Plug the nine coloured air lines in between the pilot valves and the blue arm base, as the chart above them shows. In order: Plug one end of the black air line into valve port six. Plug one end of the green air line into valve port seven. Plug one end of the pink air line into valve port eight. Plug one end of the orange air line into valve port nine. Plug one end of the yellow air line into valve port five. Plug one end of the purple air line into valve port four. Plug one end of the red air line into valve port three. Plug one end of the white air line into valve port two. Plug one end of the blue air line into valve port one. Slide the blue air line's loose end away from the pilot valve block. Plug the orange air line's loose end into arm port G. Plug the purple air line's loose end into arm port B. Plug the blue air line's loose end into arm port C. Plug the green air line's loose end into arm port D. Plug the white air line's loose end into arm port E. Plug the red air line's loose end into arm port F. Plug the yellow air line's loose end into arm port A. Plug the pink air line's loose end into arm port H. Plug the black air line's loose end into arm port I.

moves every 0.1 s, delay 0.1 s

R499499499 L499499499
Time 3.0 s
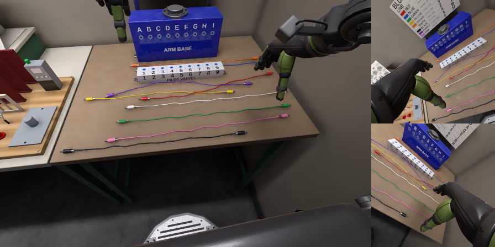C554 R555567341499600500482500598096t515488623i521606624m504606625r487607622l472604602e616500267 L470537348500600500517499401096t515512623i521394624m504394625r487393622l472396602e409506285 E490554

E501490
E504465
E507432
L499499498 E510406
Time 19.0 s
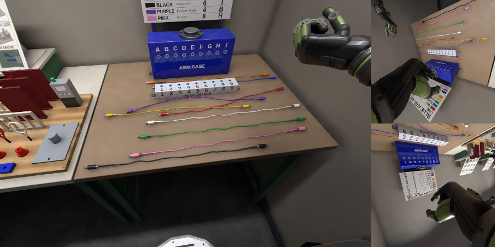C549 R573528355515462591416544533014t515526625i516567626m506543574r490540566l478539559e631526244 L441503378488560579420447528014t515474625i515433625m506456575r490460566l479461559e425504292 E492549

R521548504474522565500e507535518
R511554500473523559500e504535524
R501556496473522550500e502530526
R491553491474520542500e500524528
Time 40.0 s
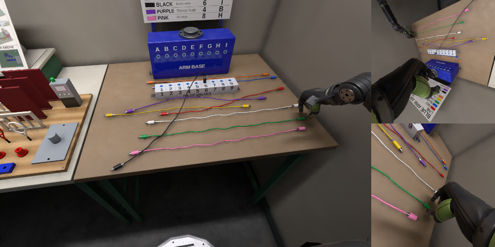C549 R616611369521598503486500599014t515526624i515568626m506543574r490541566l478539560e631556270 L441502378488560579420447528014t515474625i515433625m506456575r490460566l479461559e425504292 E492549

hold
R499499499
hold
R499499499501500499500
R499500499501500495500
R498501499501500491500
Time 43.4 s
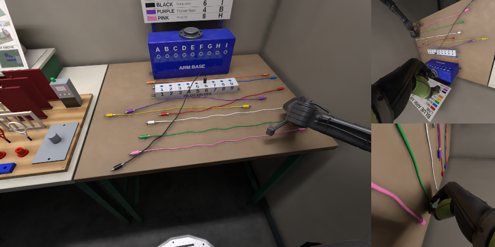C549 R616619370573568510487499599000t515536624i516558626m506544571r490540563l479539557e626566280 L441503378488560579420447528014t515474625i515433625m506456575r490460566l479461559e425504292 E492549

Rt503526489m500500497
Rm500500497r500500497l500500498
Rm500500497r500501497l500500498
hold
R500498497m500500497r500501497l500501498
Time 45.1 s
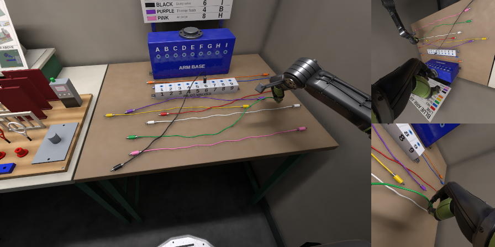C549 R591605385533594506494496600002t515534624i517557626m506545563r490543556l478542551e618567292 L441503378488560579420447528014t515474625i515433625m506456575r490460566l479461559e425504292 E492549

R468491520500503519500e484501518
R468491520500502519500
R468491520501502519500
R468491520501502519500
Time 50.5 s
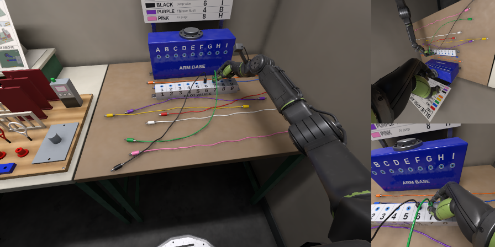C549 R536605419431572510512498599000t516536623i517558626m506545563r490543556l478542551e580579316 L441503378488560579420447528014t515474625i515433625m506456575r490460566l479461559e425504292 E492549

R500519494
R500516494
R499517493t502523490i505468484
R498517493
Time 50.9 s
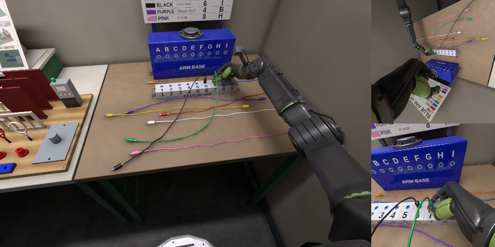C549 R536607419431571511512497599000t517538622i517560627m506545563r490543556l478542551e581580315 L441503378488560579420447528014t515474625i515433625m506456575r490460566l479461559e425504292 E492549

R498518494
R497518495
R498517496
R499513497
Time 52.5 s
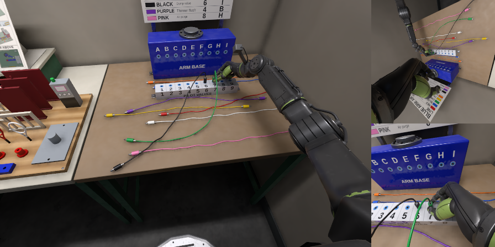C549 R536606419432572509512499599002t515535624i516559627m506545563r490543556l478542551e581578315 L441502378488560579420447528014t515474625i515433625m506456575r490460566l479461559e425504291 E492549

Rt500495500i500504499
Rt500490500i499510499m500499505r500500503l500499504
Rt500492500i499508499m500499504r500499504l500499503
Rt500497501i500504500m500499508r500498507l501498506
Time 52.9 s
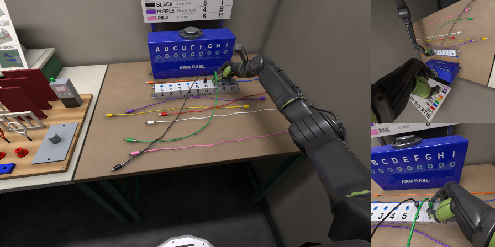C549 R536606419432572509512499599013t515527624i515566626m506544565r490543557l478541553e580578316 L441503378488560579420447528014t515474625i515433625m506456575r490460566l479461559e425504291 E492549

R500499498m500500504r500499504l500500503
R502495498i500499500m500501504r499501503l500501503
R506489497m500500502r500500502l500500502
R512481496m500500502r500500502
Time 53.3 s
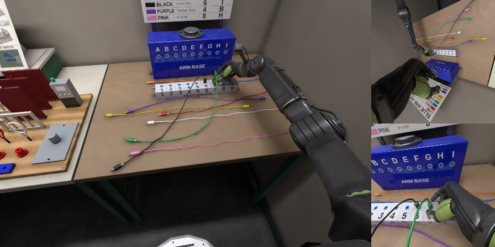C549 R536605419432572509512500599015t515526625i515568626m507544571r490542563l478541557e581578315 L441503378488560579420447528014t515474625i515433625m506456575r490460566l479461559e425504291 E492549

R518476494500500499500m500500502
R524478488500499496500m500500502r500499501l501500501
R528484481500498493500r500499501l501500501
R533493473500497489500m500500502
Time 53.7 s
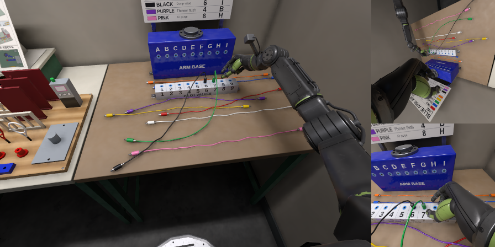C549 R545597416435575508511499599014t515526625i515568625m507544573r490541565l479540559e587575314 L441503378488560579420447528014t515474625i515433625m506456575r490460566l479461559e425504291 E492549

R536499466500496486500r500500501l500499501
R537503463500495484500r500500501
R537503463500495483500
R537503463500495483500
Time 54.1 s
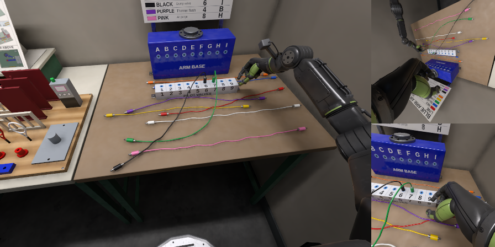C549 R561598402451587506505496600014t515526625i515568625m507544575r490540566l479539560e603575304 L441503378488560579420447528014t515474625i515433625m506456575r490460566l479461559e425504291 E492549

R536504462500494484500
R537504462500494484500e531485470
R537504462499495483500e528483470
R537504462499495483500
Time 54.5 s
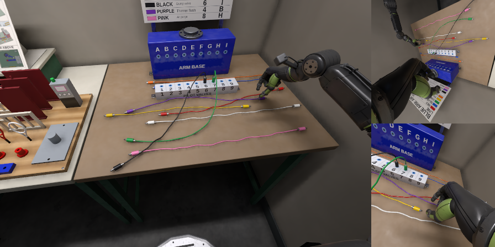C549 R578600386474596504497495600014t515526625i515568625m507544575r490540566l479539560e617571292 L441503378488560579420447528014t515474625i515433625m506456575r490460566l479461559e425504292 E492549

R536504463500495484500
R537504463500495484500
R536504462500495484500
R535505463500495484500
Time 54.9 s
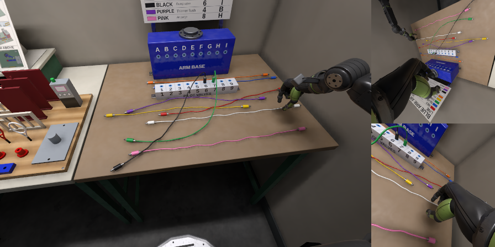C549 R595603371498600503489497599014t515526625i515568625m507544575r490540566l479539560e627563277 L441503378488560579420447528014t515474625i515433625m506456575r490460566l479461559e424504292 E492549

R534506465500495485500
R527510472500496488500
R519514480499498491500
R509514489499499495500
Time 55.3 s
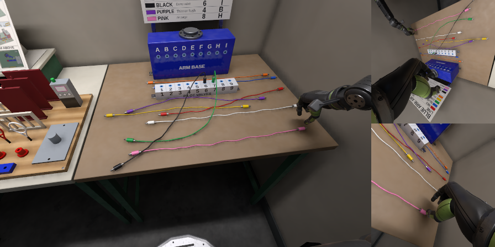C549 R609607358518598504483499599014t515526625i515568625m507544575r490540566l479539560e633550263 L441503378488560579420447528014t515474625i515433625m506456575r490460566l479461559e424504292 E492549

R503511495
R500506498
hold
hold
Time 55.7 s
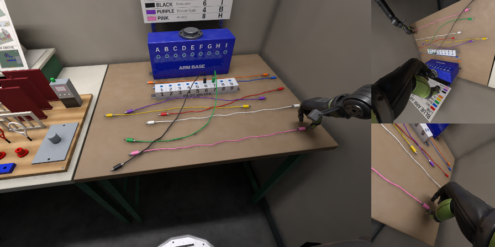C549 R611611356521598503482500598014t515526625i515568625m507544575r490540566l479539560e633549261 L441503378488560579420447528014t515474625i515433625m506456575r490460566l479461559e425504292 E492549

hold
hold
R499498500
R499498501
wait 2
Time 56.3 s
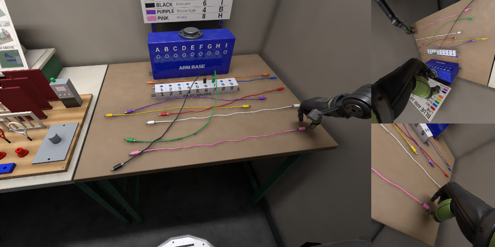C549 R611611356521598503482500598014t515526625i515568625m507544575r490540566l479539560e633549262 L441503378488560579420447528014t515474625i515433625m506456575r490460566l479461559e425504292 E492549

hold
R498500499501500496500
R497501498502500491500
R495503498503500487500
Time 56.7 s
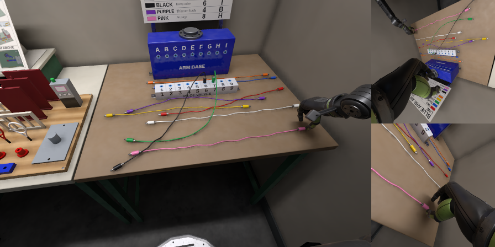C549 R611612357525597504482500598014t515526625i515568625m507544575r490540566l479539560e633549262 L441503378488560579420447528014t515474625i515433625m506456575r490460566l479461559e424504292 E492549

R495504498503499484500
R495504498503499482500
R496504498504500481500
R496506498504500482500
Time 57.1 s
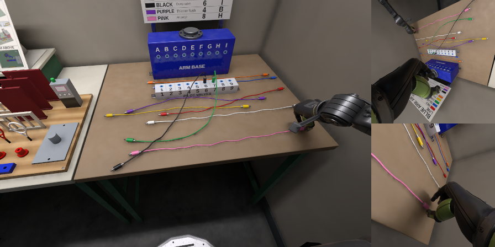C549 R610613356547588508482500598014t515526625i515568625m507544575r490540566l479539560e633553264 L441503378488560579420447528014t515474625i515433625m506456575r490460566l479461559e425504292 E492549

R496508498504500482500
R496510499503500483500
R497511499502500486500
R498508499502500491500
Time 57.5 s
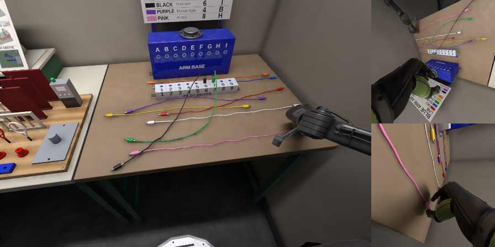C549 R610617356567573512482500598014t515526625i515568625m507544575r490540566l479539560e631561269 L441503378488560579420447528014t515474625i515433625m506456575r490460566l479461559e425504292 E492549

R499505499
R499502499
hold
hold
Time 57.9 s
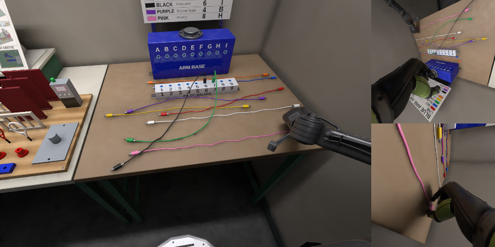C549 R610619356571569513482499598014t515526625i515568625m507544575r490540566l479539560e629565271 L441503378488560579420447528014t515474625i515433625m506456575r490460566l479461559e425504292 E492549

hold
R499501499
R500502499
R500502498
R500502498
hold
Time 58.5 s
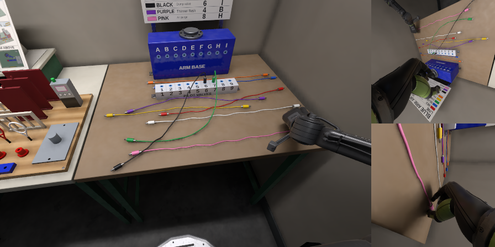C549 R610620356571569514482499598014t514527625i515568625m507544575r490540566l479539560e630565271 L441503378488560579420447528014t515474625i515433625m506456575r490460566l479461559e425504292 E492549

Rt502499500
hold
R500500500t503499499
R501498500i501499500
R501499500t503500500
R501501500
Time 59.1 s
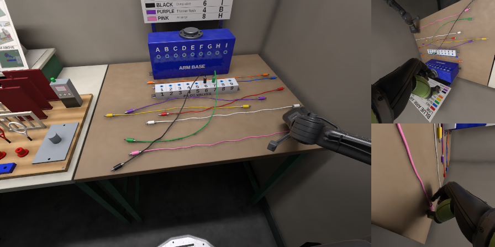C549 R610620357571569513482499598015t515526624i515567625m507544575r490540566l479539560e629565271 L441503378488560579420447528014t515474625i515433625m506456575r490460566l479461559e425504292 E492549

Rt501502500i500497499m500500499
Rt501507499i501492498m500500497r500500498l500501498
Rt501513497i501487496r500500497l501500497
Rt502521494i503480494m500500497l501500497
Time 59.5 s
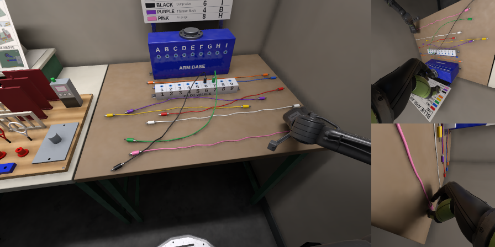C549 R611620357571569513482499598010t515528624i516562624m507544573r490540565l478539559e629565271 L441503378488560579420447528014t515474625i515433625m506456575r490460566l479461559e425504292 E492549

Rt503523492i504479492m500500497r500500497l501501497
Ri504481492m500500497r500500497l501500497
Rt503521492i503479491m500500497l500500498
Rm500500497r500500497l500500498
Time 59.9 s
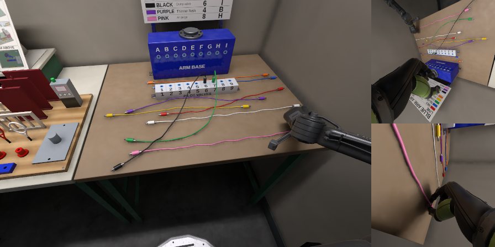C549 R611619358571569514482498598000t514535622i523556623m507544569r490540561l479540555e630565271 L441503378488560579420447528014t515474625i515433625m506456575r490460566l479461559e425504292 E492549

Rt506520492m500500497l500500498
Rt508522492m500500497r500501497l500501498
hold
Rt508523491m500501497l500501499
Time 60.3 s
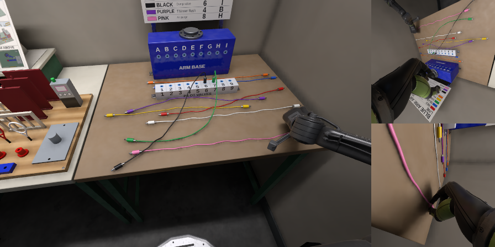C549 R610620357571569514482499598001t512534623i516556623m507544565r490541558l479540553e629565271 L441503378488560579420447528014t515474625i515433625m506456575r490460566l479461559e425504292 E492549

Rr499501498l500501499
hold
Rt506517494i503485494r500501499
Rt502506498i501495498r500500501
Rt500499500i500501500m500500501r501499501l500499501
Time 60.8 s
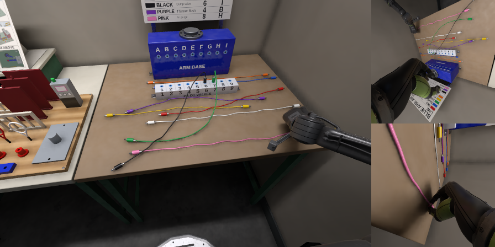C549 R611620357571569514482499598001t513534623i517556623m507545563r490542556l478541551e629565271 L441503378488560579420447528014t515474625i515433625m506456575r490460566l479461559e425504292 E492549

Rt500497500i499503500
Rt500496500i499505500
hold
R499500499
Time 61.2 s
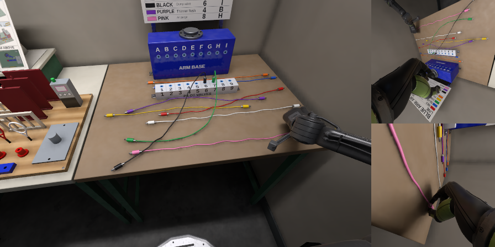C549 R611620357571569513482499598006t513530623i516558623m507545564r491541557l478540552e629565271 L441503378488560579420447528014t515474625i515433625m506456575r490460566l479461559e425504292 E492549

Ri500504501
Rt502503501i499504503m499499511r499499509l501499507
hold
Rt502503501i499502502
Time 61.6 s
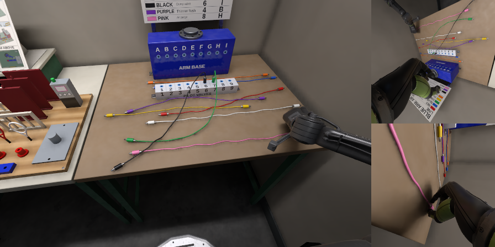C549 R611620357571569513482499598008t513529623i516560623m507544566r491540559l478540554e629565271 L441503378488560579420447528014t515474625i515433625m506456575r490460566l479461559e425504292 E492549

Rt501504501i500498501m500500502l500500502
Rt500504500i500497500
Rt501505500i501496500
Rt501506498i501495498
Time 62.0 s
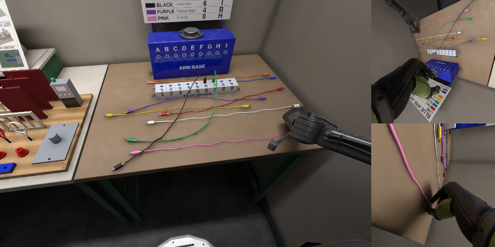C549 R610620357571569514482499598004t514533625i516560626m506544574r490540566l479539560e629565271 L441503378488560579420447528014t515474625i515433625m506456575r490460566l479461559e425504292 E492549

Rt502516495i503485495m500500498r500501498l500500498
Rt503525489i504476489m500500497r500500497l501500497
Rt503527488i505473487m500500497r500500497
Rt503526489i504472487m500500497r500500497l501501497
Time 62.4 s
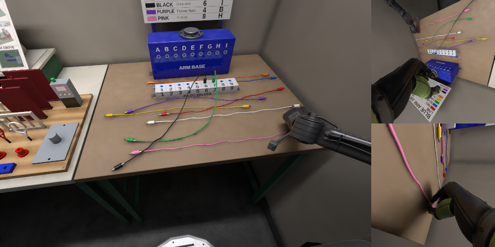C549 R611619357571569514482499598000t515536624i517559625m506544572r490540565l479539558e629565271 L441503378488560579420447528014t515474625i515433625m506456575r490460566l479461559e425504292 E492549

Rt504524490i503473487m500500497r500500497
Rm500500497r500500497l500500498
Rm500500497r500500497l500500498
hold
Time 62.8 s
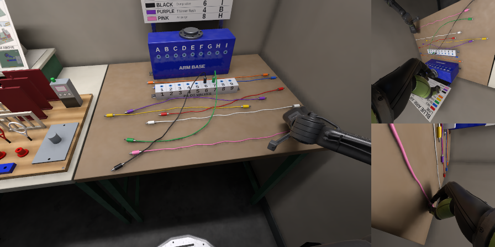C549 R610620357571569514482499598000t513537624i516559625m506544569r490540561l479540555e629565271 L441503378488560579420447528014t515474625i515433625m506456575r490460566l479461559e425504292 E492549

R500500498m500500497r500501497l500501498
R500496498
R499491499i506472487m500500497r500501498l500501498
R498481501t505522491i505475489r500501498
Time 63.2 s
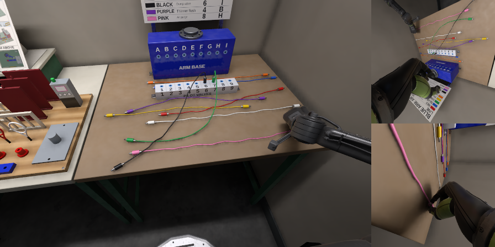C549 R610619357571569513482500598000t514537624i516559625m506544565r490541558l478541552e629565271 L441503378488560579420447528014t515474625i515433625m506456575r490460566l479461559e425504292 E492549

R495474504499500502500t504514496i503483494m500501498
R488474513498499506500t504510497i502487495r500501499l500501499
R480479523497499509500m500501499r500502499
R474484532496499512500t502512496e485514529
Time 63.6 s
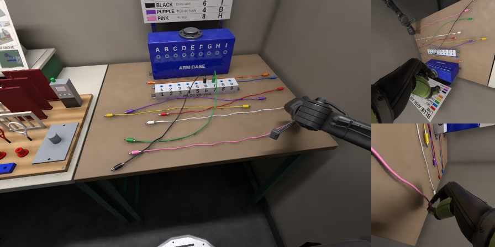C549 R607610361567574512481501598001t515535624i516558625m507545563r490542556l478542551e629564272 L441503378488560579420447528014t515474625i515433625m506456575r490460566l479461559e425504292 E492549

R469486537496498515500i502488496
R468486537496498516500
R468487533496498516500t501515495i502485495
R468486525495498516500t501518494i503482493
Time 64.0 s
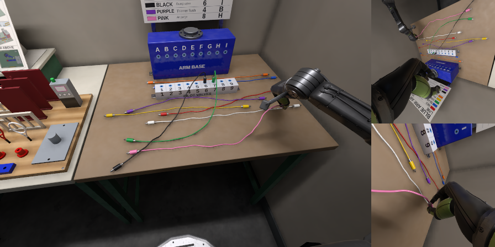C549 R593605376549587508478503598002t516535624i516558625m507545563r490543556l478542551e621570285 L441503378488560579420447528014t515474625i515433625m506456575r490460566l479461559e425504292 E492549

R468486517495498517500t502516495i503484494
R469486513496498518500t501512496i502488495
R470487511496498518500
R470487511495498517500
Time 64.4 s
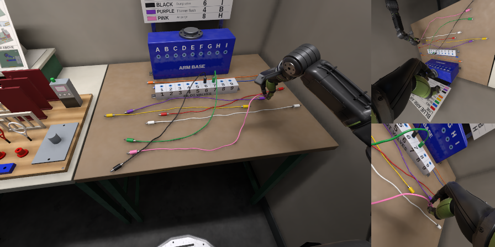C549 R579600384525597502474504597001t515535624i516558625m507545563r490543556l478542551e613572296 L441503378488560579420447528014t515474625i515433625m506456575r490460566l479461559e425504292 E492549

R469487511495498517500
R469487511495499518500
R470488510495499518500
R470488507495498518500
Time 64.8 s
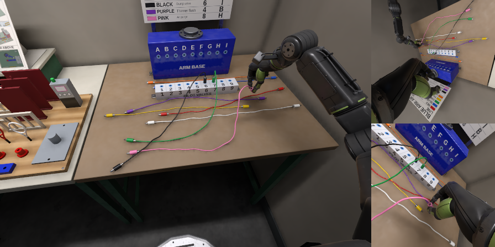C549 R565595389498600495471505596002t515535624i516558625m507545563r490543556l478542551e605573303 L441503378488560579420447528014t515474625i515433625m506456575r490460566l479461559e425504291 E492549

R470488501495498517500
R472488492496498517500
R473488485496498518500
R475489481495498517500
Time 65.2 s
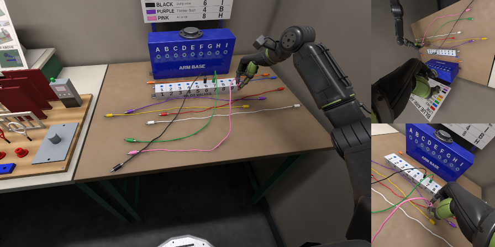C549 R552590387473596487466503594002t515535624i516558625m507545563r490543556l478542551e600574307 L441503378488560579420447528014t515474625i515433625m506456575r490460566l479461559e425504291 E492549

R477490481495499516500t501514495i502486495e503507495
R482493485496499512500t501512496i502488496
R489495490498499507500t501513496i502486495
R495497495499500503500t501512496i502487495
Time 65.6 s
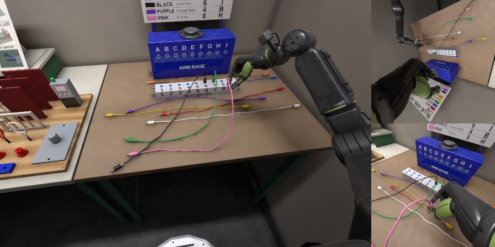C549 R543587381455587481464502593001t515535624i516558625m507545563r490543556l478542551e601577305 L441503378488560579420447528014t515474625i515433625m506456575r490460566l479461559e425504292 E492549

R498498497499500501500
hold
Rt502512496
hold
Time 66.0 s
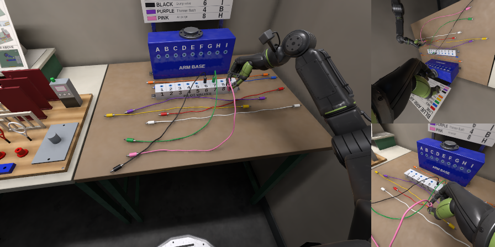C549 R542586380454586480464502593002t515535624i516558625m507545563r490543556l478542551e601578304 L441503378488560579420447528014t515474625i515433625m506456575r490460566l479461559e425504291 E492549

hold
B504498500
B514492500
B527485500
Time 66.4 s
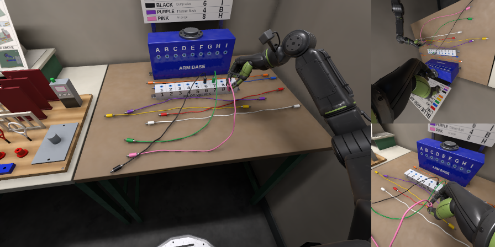C548 R542586380454586480464502593002t515535624i516558625m507545563r490543556l478542551e601578305 L441502378488559580420447528014t515474625i515433625m506456575r490460566l479461559e425504292 E492549

B537479500
B544474499
B547472499
B546473500
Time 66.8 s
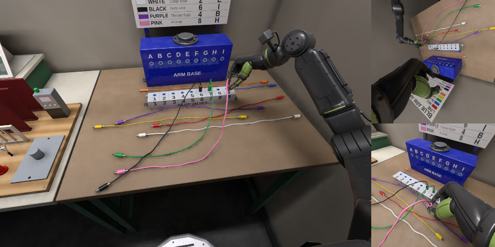C549 R542586381454586480464503593002t515535624i516558625m507545563r490543556l478542551e600577302 L441503379489560579420447529014t515474625i515433625m506456575r490460566l479461559e424504289 E492549

B541477500
B532482500
B520489500
hold
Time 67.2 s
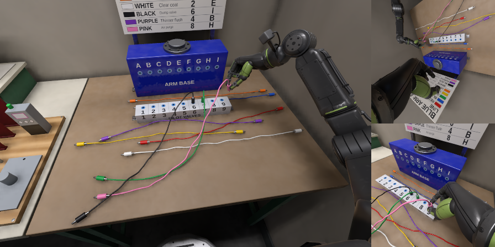C549 R542587379454586479464503593002t515535624i516558625m507545563r490543556l478542551e600577301 L441503378488560579420447529014t515474625i515433625m506456575r490460566l479461559e423504288 E492549

hold
hold
hold
hold
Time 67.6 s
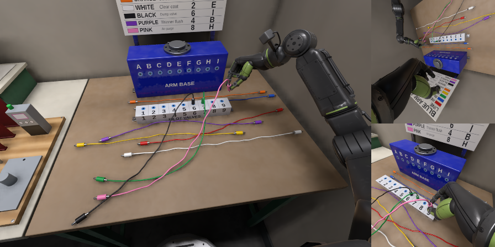C549 R542585380454586480464502593002t515535624i516558625m507545563r490543556l478542551e602578305 L441502377489559580420447528014t515474625i515433625m506456575r490460566l479461559e424504292 E492549

hold
hold
hold
hold
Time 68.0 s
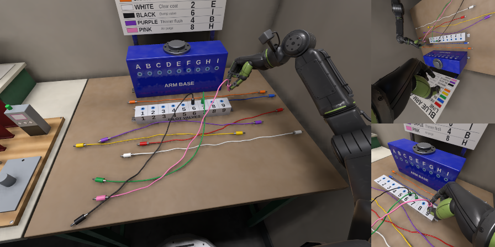C549 R542586380454586479464503593002t515535624i516558625m507545563r490543556l478542551e601577304 L441503378488560579420447529014t515474625i515433625m506456575r490460566l479461559e425504291 E492549

R499498498
hold
hold
hold
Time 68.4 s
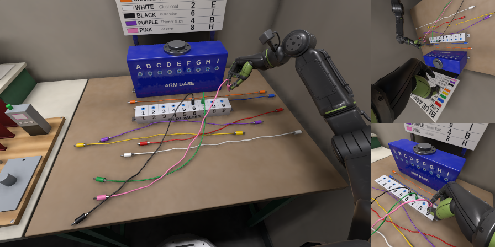C549 R542586380454586480464502593002t515535624i516558625m507545563r490543556l478542551e601577305 L441503378488560579420447528014t515474625i515433625m506456575r490460566l479461559e425504292 E492549

hold
hold
R496500500500500502500
R492503502499499505500
R485508505497499508500
